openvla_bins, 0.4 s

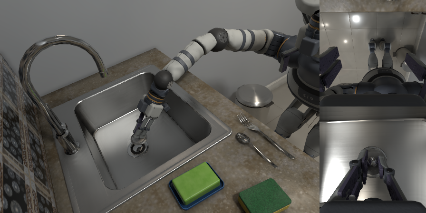R -83 99 841, -42 83 37, -47 -55 70, 19. L 388 -68 577, 15 72 67, -50 -53 68, 120. Camera 1453, -16 -72 -67

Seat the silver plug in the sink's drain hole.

126 134 131 128 128 128 0 128 128 128 128 128 128 255
